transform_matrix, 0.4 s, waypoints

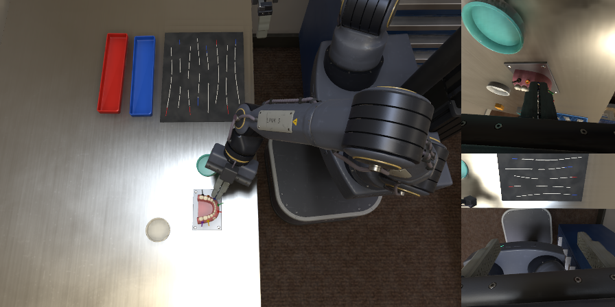R 355 -131 292, 0 0 -100, 0 -100 0, 110. L 478 194 40, 43 50 -75, -86 47 -18, 2. Camera 461 345 860, -3 -29 -96, -99 10 0
right matrix: 1.000 0.000 -0.002 0.355 0.000 -1.000 -0.001 -0.131 -0.002 0.001 -1.000 0.292; gripper: 0.110
left matrix: -0.266 -0.864 0.429 0.478 -0.725 0.472 0.501 0.194 -0.635 -0.178 -0.752 0.040; gripper: 0.002

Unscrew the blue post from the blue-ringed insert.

right matrix: 1.000 0.000 -0.001 0.355 0.000 -1.000 -0.001 -0.131 -0.001 0.001 -1.000 0.292
left matrix: -0.266 -0.864 0.429 0.478 -0.720 0.473 0.508 0.194 -0.641 -0.174 -0.747 0.040; gripper: 0.017
